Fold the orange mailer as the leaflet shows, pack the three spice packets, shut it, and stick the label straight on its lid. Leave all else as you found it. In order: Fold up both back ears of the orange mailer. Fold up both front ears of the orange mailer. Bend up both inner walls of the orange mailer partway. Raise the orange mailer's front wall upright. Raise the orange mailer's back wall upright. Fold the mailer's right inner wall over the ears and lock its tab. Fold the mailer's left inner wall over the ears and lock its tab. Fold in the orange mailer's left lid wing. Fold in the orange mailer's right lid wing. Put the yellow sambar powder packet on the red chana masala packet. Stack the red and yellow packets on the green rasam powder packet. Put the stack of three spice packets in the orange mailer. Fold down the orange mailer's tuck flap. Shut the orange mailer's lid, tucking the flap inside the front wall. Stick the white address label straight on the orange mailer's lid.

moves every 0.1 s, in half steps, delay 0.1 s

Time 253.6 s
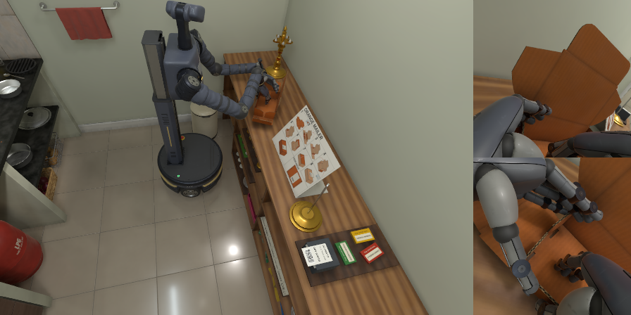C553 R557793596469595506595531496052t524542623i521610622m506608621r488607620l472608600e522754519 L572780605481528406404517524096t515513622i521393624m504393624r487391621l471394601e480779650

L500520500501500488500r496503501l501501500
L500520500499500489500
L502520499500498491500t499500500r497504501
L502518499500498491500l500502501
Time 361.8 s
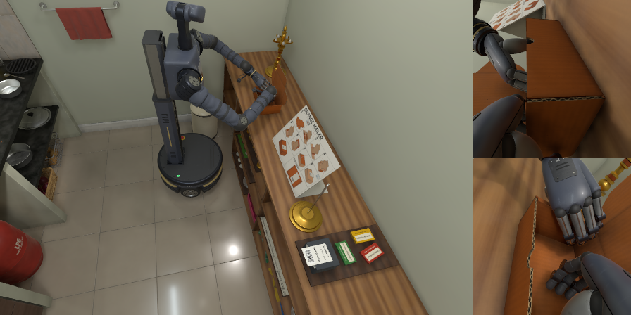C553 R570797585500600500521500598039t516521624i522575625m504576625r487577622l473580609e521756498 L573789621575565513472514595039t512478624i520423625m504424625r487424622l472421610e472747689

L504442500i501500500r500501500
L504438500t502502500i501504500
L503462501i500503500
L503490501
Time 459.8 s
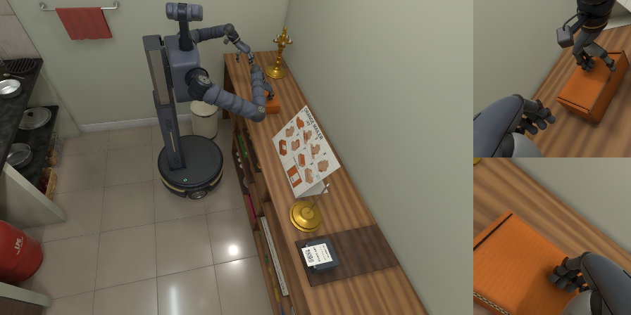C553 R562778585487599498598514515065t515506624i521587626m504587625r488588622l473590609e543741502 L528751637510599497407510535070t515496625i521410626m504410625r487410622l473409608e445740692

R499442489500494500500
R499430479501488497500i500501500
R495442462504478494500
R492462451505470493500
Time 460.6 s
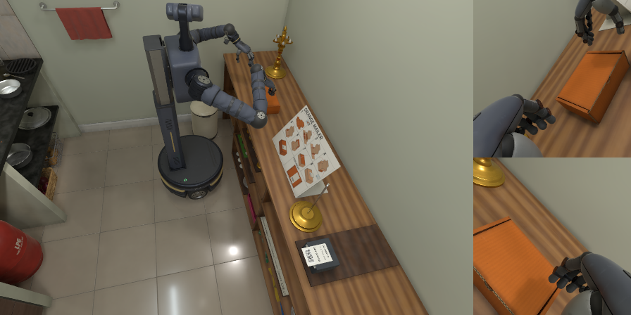C553 R560760569496600500588504548065t515506624i521587626m504587625r488588622l473590609e541732478 L529750637510599496407510535070t515496625i521410626m504410625r487410622l473409608e445740692

R492476442506468490500
R493476444506468490500
R493476444505466493500
R493476444505466493500
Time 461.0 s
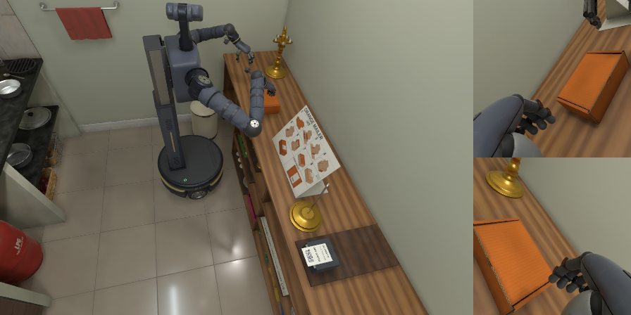C553 R559755556502600504573496568065t515506624i521587626m504587625r488588622l473590609e531727459 L529751636510599496407510535070t515496625i521410626m504410625r487410622l473409608e445740692

R493476444505468493500
R493476448505470493500
R495484467504480494500
hold
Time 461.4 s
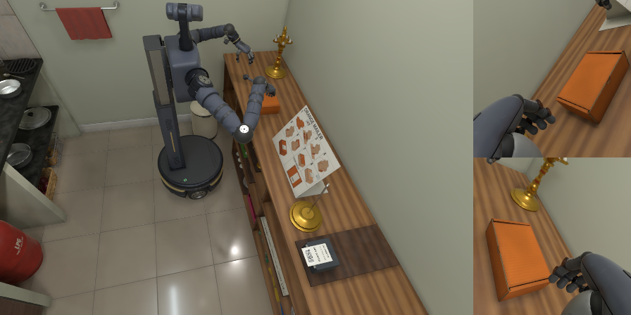C553 R557750546507599509556489582065t515506624i521587626m504587625r488588622l473590609e520722446 L528750636510599496407510535070t515496625i521410626m504410625r487410622l473409608e445740692

hold
hold
hold
hold
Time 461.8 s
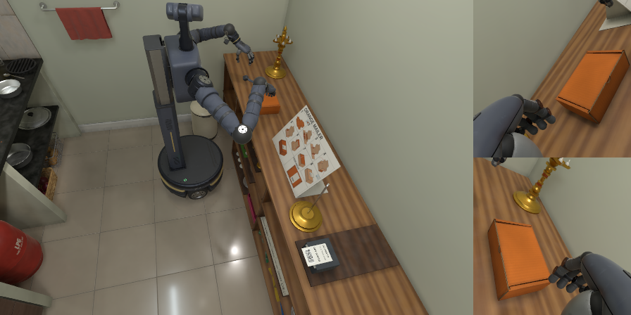C553 R558750546506599509556489582065t515506624i521587626m504587625r488588622l473590609e520722446 L529751637510599496407510535070t515496625i521410626m504410625r487410622l473409608e445740692

Lt500501500i499499500m500501500
Lt500504500i498495500m500512498r500507499l500501500
Lt500510500i496492500m501531483r501528490l502519502
Lt500513499i495487498m502543461r502547467l505542491
Lt501512498i496492499m502532455r503540452l507551465
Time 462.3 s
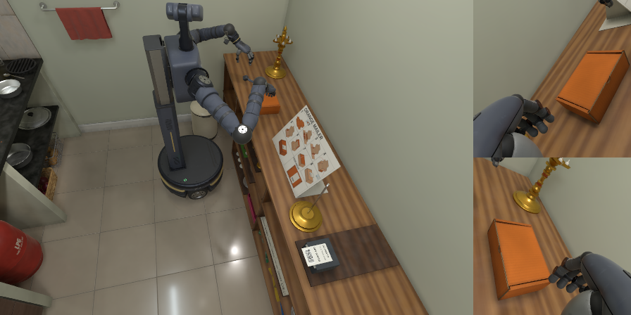C553 R558750546506599509557489582065t515506624i521587626m504587625r488588622l473590609e520722446 L529751637510599496407510535069t515502625i518404626m504433616r488429617l474420610e445740692

Li498493498r502519458l504532452
Li499497499r501504476
Lt500502500m500501495l499498483
Lr500501497
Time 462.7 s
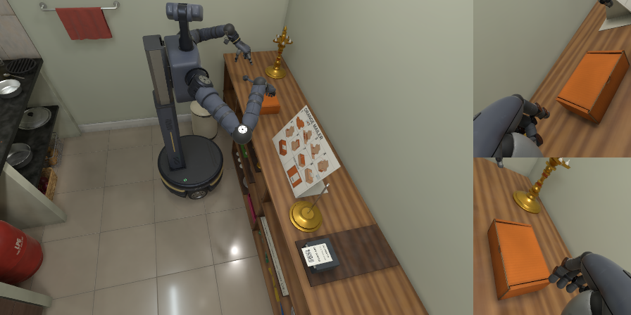C553 R558750546506599509557489582065t515506624i521587626m504587625r488588622l473590609e520722446 L529751637510599496407510535070t515512623i515397625m506456576r490460568l478461562e445740692

Lr500500498l501500498
Ll501500498
hold
B499500499
B498500494
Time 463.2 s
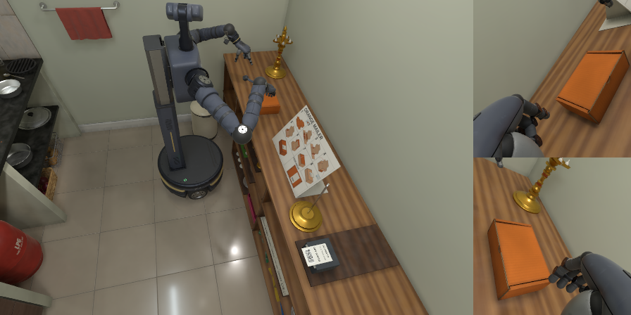C553 R558750546506599509557489582065t515506624i521587626m504587625r488588622l473590609e520722446 L529751637510599496407510535070t515512623i515397625m506457574r490460566l479461560e445740692

B496500487
B493500480
B490500474
R498500496 L499498498 B488500467
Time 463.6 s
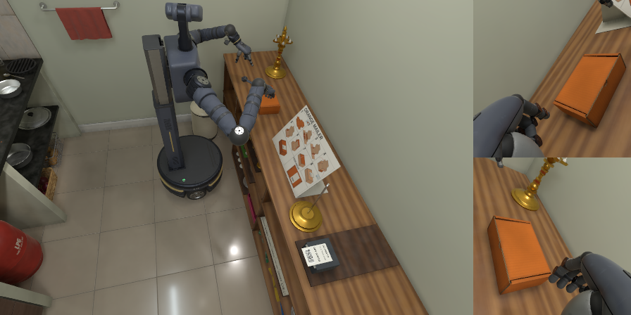C553 R554750539507599508561489579065t515506624i521587626m504587625r488588622l473590609e511722441 L530751631510599496409510540070t515512623i515397625m506457574r490460566l479461560e449740690

B486501461
B484501455
B481501450
L499500498 B479501445
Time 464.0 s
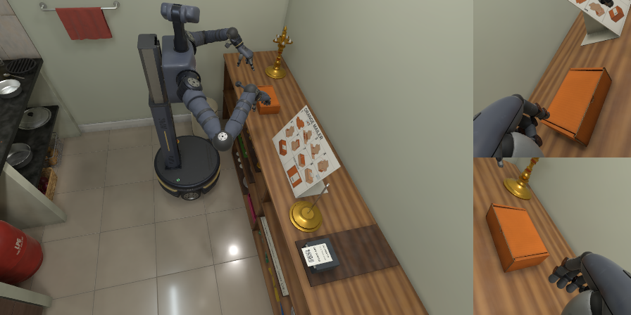C553 R546751524507599508569489571065t515506624i521587626m504587625r488588622l473590609e488722430 L532751618509599495414510550070t515512623i515397625m506457574r490460566l479461560e460740685

R497498499 B478501440
B477501435
B475502431
B473502427
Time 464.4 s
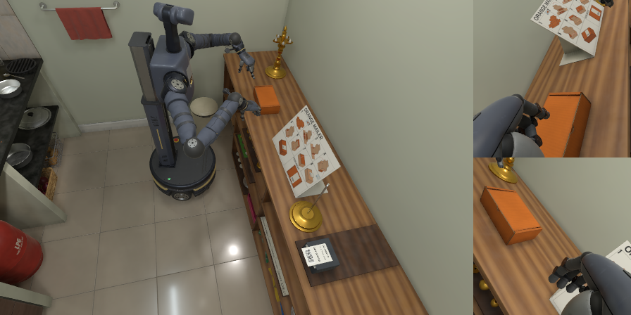C553 R528750501509599506581489557065t515506624i521587626m504587625r488588622l473590609e453722420 L532751596508599493425510565070t515512623i515397625m506457574r490460566l479461560e475740675

L497498499 B472502425
L497498499 B471502423
B470502419
R500500500 B469502417
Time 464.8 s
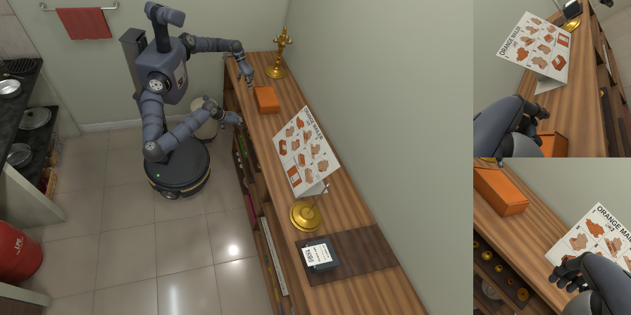C553 R501750479510599504592489537065t515506624i521587626m504587625r488588622l473590609e408722417 L526751570506599492442510581070t515512623i515397625m506457574r490460566l479461560e489740660

B469503415
B469503415
B468503416
B468503418
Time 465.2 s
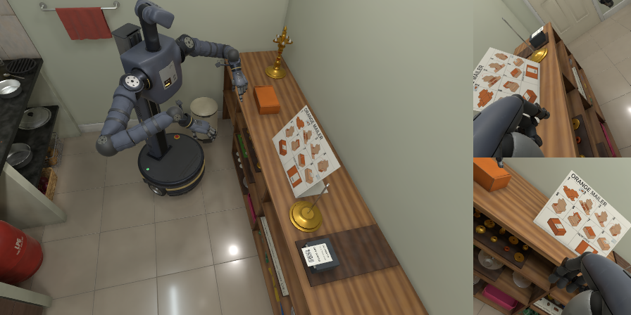C553 R465750462511599501599489512065t515506624i521587626m504587625r488588622l473590609e359722426 L513750543504599490464510593070t515512623i515397625m506457574r490460566l479461560e500740640

B469503417
B470503418
R500500500 B470503420
B471502423
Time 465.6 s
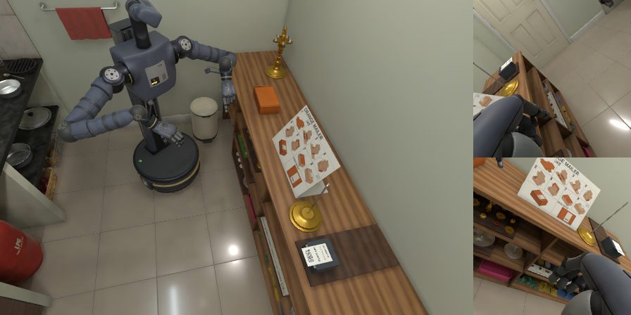C553 R427750455511599499599489487065t515506624i521587626m504587625r488588622l473590609e315722446 L494750522501599490489510599070t515512623i515397625m506457574r490460566l479461560e506740618

B472502426
B474502428
B475502431
B476502436
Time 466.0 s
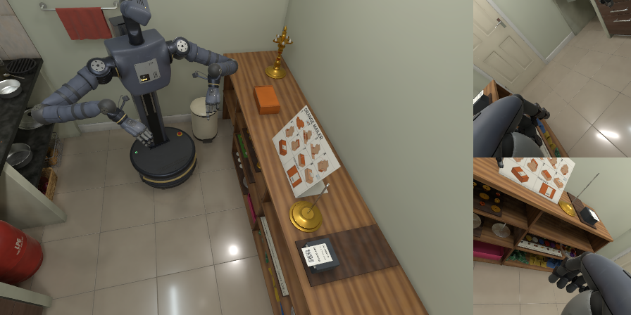C553 R392750457510599496593489465065t515506624i521587626m504587625r488588622l473590609e283722472 L473750507499599490511510599070t515512623i515397625m506457574r490460566l479461560e506740599

B478502441
B480502446
R503500501 L503500501 B482502451
B484502456
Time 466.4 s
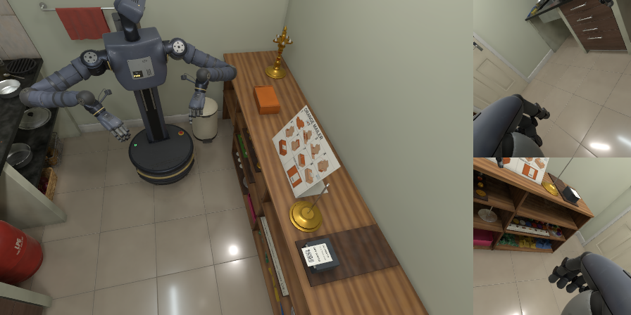C553 R366750464509599494586489449065t515506624i521587626m504587625r488588622l473590609e262722497 L454750499497599490528510595070t515512623i515397625m506457574r490460566l479461560e503740585

B486501462
R502500499 B488501468
B491501474
B493501480
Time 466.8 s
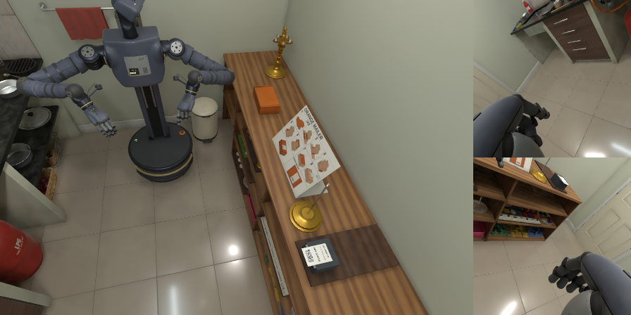C553 R351750471509599493580489441065t515506624i521587626m504587625r488588622l473590609e252722513 L442750496496599490538510592070t515512623i515397625m506457574r490460566l479461560e500740577

L502502499 B495501486
R502500499 L503500501
B502501498
B508501501
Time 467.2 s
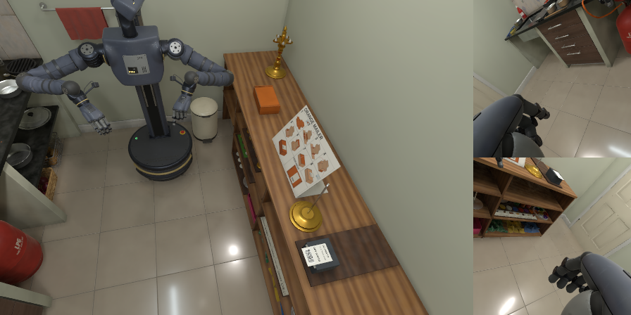C553 R347750473508599493578489438065t515506624i521587626m504587625r488588622l473590609e250722516 L439750496496599490541511591070t515512623i515397625m506457574r490460566l479461560e500740575

B516501502
B523501503
B530501502
L501502497 B536501503
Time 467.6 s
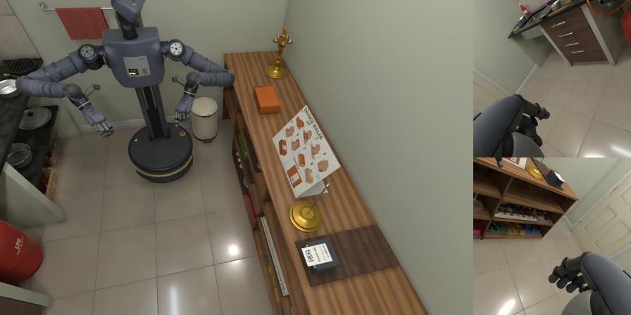C553 R352750465509599493580489440065t515506624i521587626m504587625r488588622l473590609e255722504 L444750490496599490539511592070t515512623i515397625m506457574r490460566l479461560e503740570

B542500506
B548500508
B554500511
B558500515
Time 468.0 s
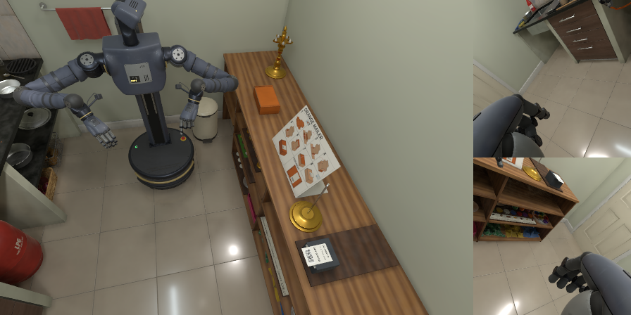C553 R362750446509599494582489443065t515506624i521587626m504587625r488588622l473590609e264722480 L453750475497599490535511593070t515512623i515397625m506457574r490460566l479461560e509740556

B562500516
B566501518
B569501520
R504500498 B570501520
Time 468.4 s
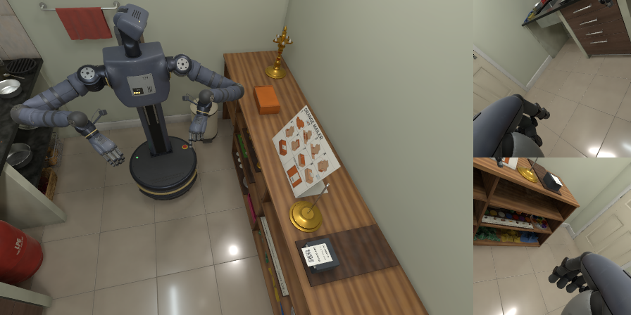C553 R379750419509599494585489448065t515506624i521587626m504587625r488588622l473590609e279722446 L467750454497599490529510595070t515512623i515397625m506457574r490460566l479461560e519740538

B571500520
L501500502 B572501522
B573501524
B572501524
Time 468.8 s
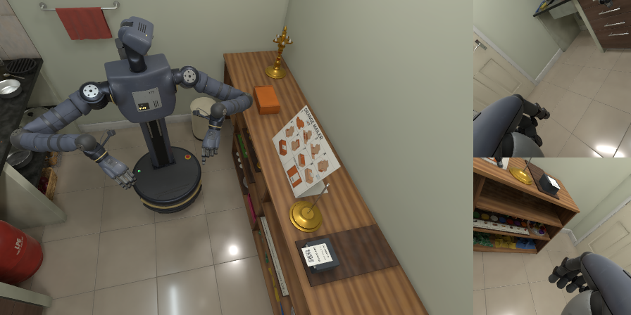C553 R399750391510599495588489454065t515506624i521587626m504587625r488588622l473590609e298722411 L485750431498599490523510597070t515512623i515397625m506457574r490460566l479461560e531740519

B570501522
B567501523
B564501521
B560501520
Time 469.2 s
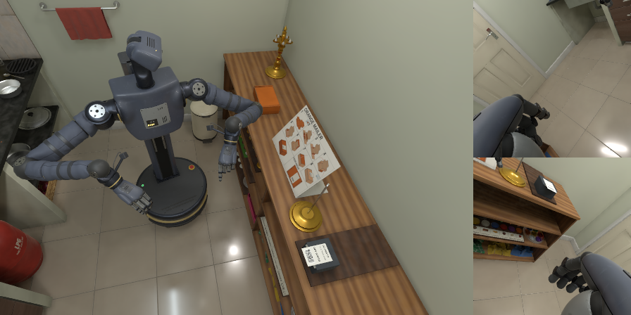C553 R421750364510599496591489460065t515506624i521587626m504587625r488588622l473590609e318722378 L504751410498599490516510598070t515512623i515397625m506457574r490460566l479461560e544740501

B556501519
R498500501 B552500517
L498498501 B546500515
B540500515
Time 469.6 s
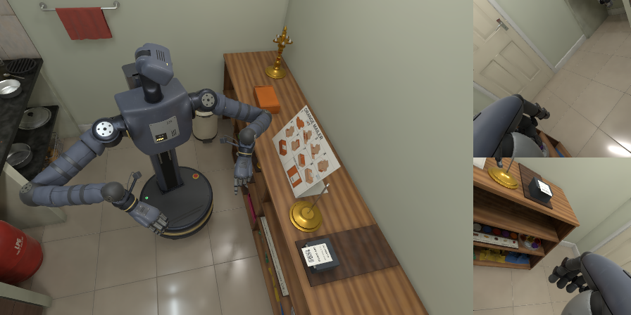C553 R439751344510599496593489465065t515506624i521587626m504587625r488588622l473590609e335722354 L520751395499599490511510599070t515512623i515397625m506457574r490460566l479461560e554740488

R497498504 B533500513
B527500509
B520500507
B512500505
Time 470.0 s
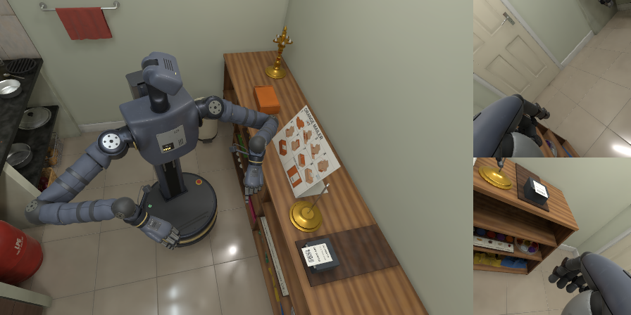C553 R451751334510599497594489468065t515506624i521587626m504587625r488588622l473590609e345722342 L530751386499599490508510599070t515512623i515397625m506457574r490460566l479461560e560740482

B505500503
hold
hold
hold
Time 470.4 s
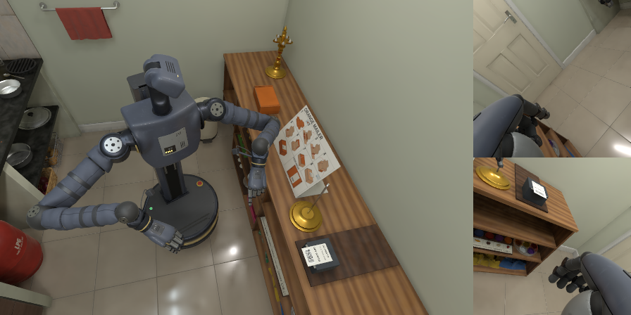C553 R452750332510599496594489469065t515506624i521587626m504587625r488588622l473590609e346722340 L531750386499599490507510599070t515512623i515397625m506457574r490460566l479461560e561740481

hold
hold
hold
hold
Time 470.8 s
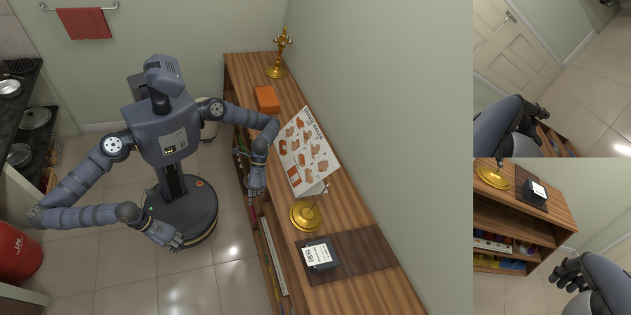C553 R453750332510599497594489469065t515506624i521587626m504587625r488588622l473590609e346722340 L531750386499599490507510599070t515512623i515397625m506457574r490460566l479461560e561740481

hold
hold
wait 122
L515506490490488503500t500487502i500508501
L529512482481478502500t500484502i500512501
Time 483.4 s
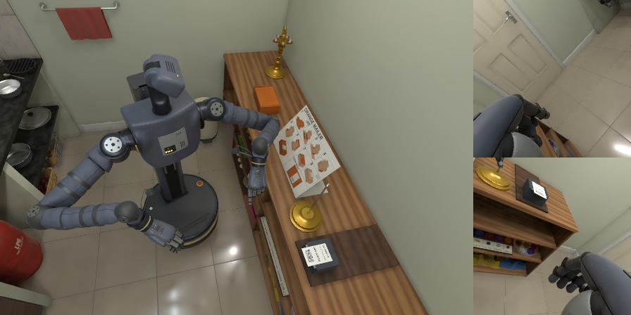C553 R453750332510599497594489469065t515506624i521587626m504587625r488588622l473590609e346722340 L532750385499599489506511599070t515512623i515397625m506457574r490460566l479461560e560741483

L536516478477472502500t500485501i500511500
L536516478475472503500t500490500
L535516476475472503500t500491499i500507499
L533514477477472502500t500489500i500511500
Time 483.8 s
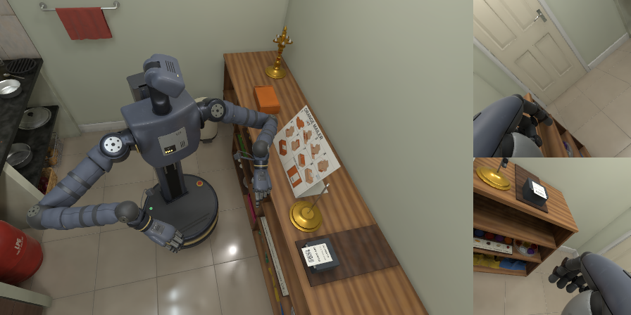C553 R453750332510599497594489469065t515506624i521587626m504587625r488588622l473590609e346722340 L540754379501595470483530594044t515493625i515411625m506457574r490460566l479461560e557745489

L533516477478474504500t500489500i500512500
L533516477476474505500t500489500i500512500
L533516477475472503500t500491500i500512500
L533516477477472502500t500492500i500505500
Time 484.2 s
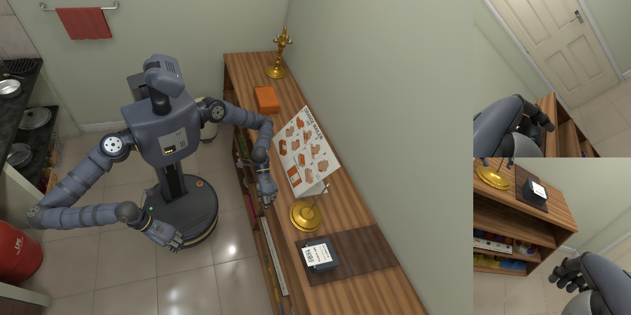C553 R453750332510599497594489469065t515506624i521587626m504587625r488588622l473590609e346722340 L547757374505590456467543584025t515481625i515425626m506457574r490460566l479461560e552754490

L533518477477472502500t500498500i500505500
L533518477477472502500t500497500
L533516477477472502500t500494498i500509498m500500499r500500499l500500499
L533516477478472504500t500498500i500501500m500499500r499500500l500499500
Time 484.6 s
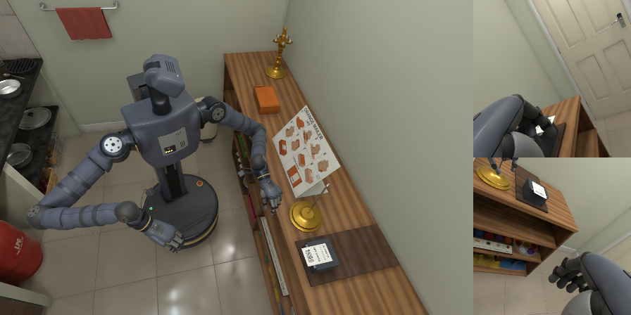C553 R453750332510599497594489469065t515506624i521587626m504587625r488588622l473590609e346722340 L554760369513581443450555567017t515476625i515431626m506457574r490460566l479461560e542767487

L533516475478472504500r500500501l500499500
L533516475477472502500m500500501r500500501l500500501
L533518475477472502500l500501500
L533518475477472502500
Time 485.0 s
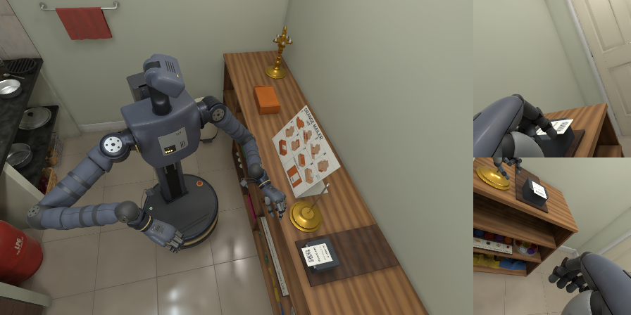C553 R453750332510599496594489469065t515506624i521587626m504587625r488588622l473590609e346722340 L563764362525569432435564542016t515475625i516431626m506457574r490460567l479461560e527780479

L533516475477472502500
L533516475477472502500e422536440
L533518475477472502500e431524440
L532518474477472502500e442516439
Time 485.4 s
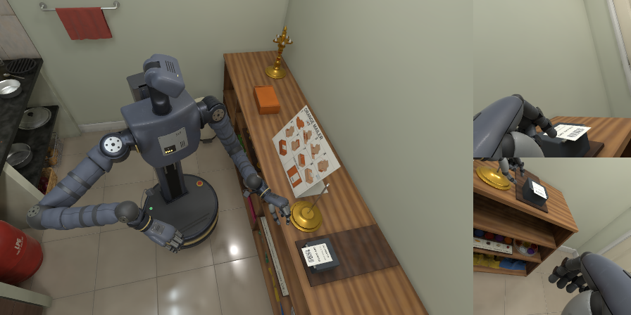C553 R453750332510599496594489469065t515506624i521587626m504587625r488588622l473590609e346722340 L570766357536559428428567519016t515475625i516431626m506457574r490460567l478461560e511787466

L534518473475472503500e450508438
L534520470478472504500e462500434
L538528459481476502500e487490435
L539534448483480502500e517482439
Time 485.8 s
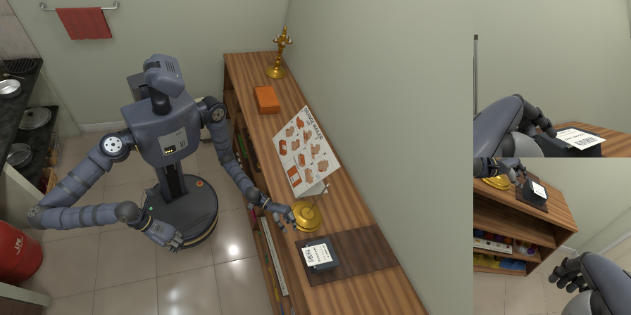C553 R453750332510599496594489469065t515506624i521587626m504587625r488588622l473590609e346722340 L579772349550547428425565491016t515475625i516431626m506457574r490460567l478461560e504787453

L535534448489488501500e536478454
L527528458e541478469
L515516480e526486485
L505504496
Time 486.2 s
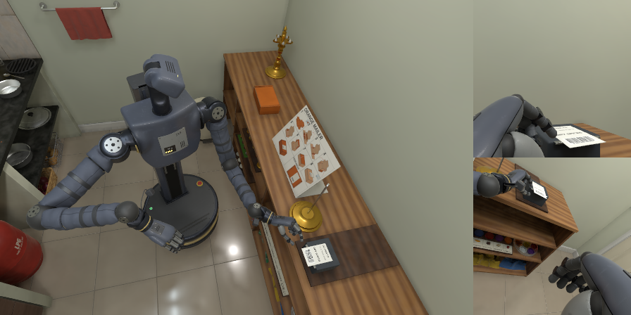C553 R453750332510599496594489469065t515506624i521587626m504587625r488588622l473590609e346722340 L584777341554544428425565484016t515475625i516431626m506457574r490460567l478461560e511783445

hold
hold
hold
hold
L500500500
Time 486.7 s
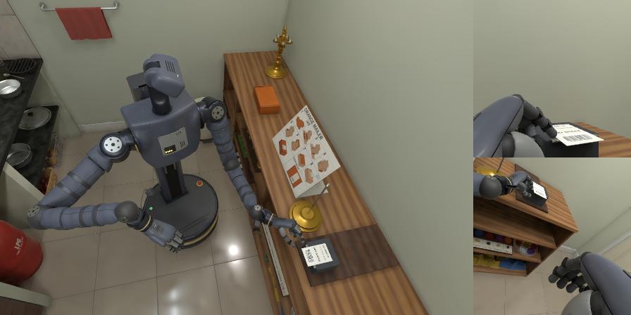C553 R453750332510599497594489469065t515506624i521587626m504587625r488588622l473590609e346722340 L585777341554544428425564484016t515475625i516431626m506457574r490460567l478461560e511783445

L502500499
hold
hold
hold
L504500485e517490490
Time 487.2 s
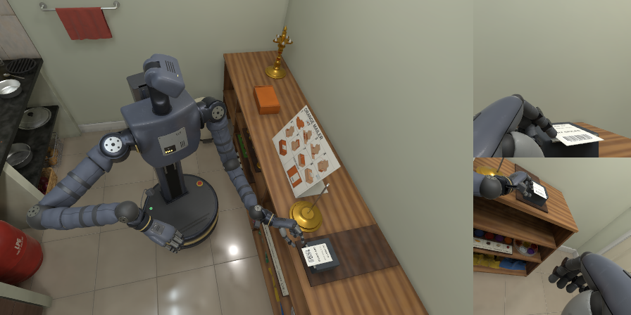C553 R453750332510599497594489469065t515506624i521587626m504587625r488588622l473590609e346722340 L585778340554544428425564484016t515475625i516431626m506457574r490460567l478461560e511783445

L509500469e532480478
L516500464e538474473
L516502464e536472474
L517500467e535470472
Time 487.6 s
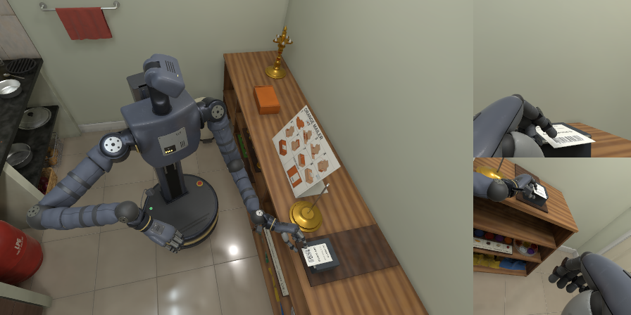C553 R453750332510599496594489469065t515506624i521587626m504587625r488588622l473590609e346722340 L588778332554544428425565484016t515475625i516431626m506457574r490460567l478461560e518778440

L521500470e534470473
L525500479e527476478
L528500489
L518500496
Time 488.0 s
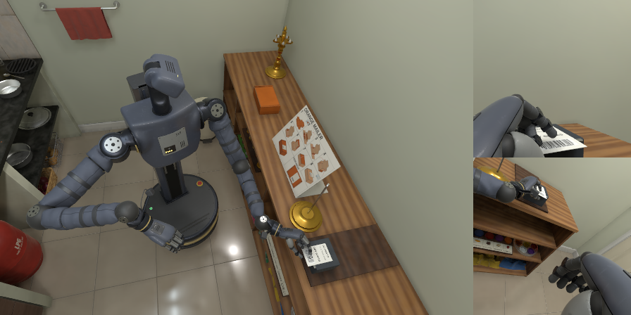C553 R453750332510599497594489469065t515506624i521587626m504587625r488588622l473590609e346722340 L593778328554544428425564484016t515475625i516431626m506457574r490460567l478461560e524773435

hold
hold
hold
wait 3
L497500499
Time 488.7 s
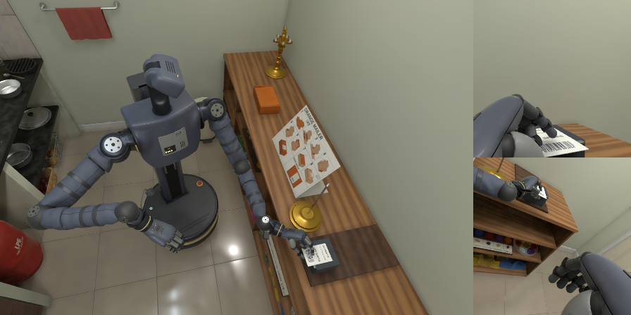C553 R453750332510599496594489469065t515506624i521587626m504587625r488588622l473590609e346722340 L594778328554544428425564484016t515475625i516431626m506457574r490460567l478461560e524772435

hold
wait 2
L500498500t500494500i500506500
L500496500
L498494501t500494500i500506500
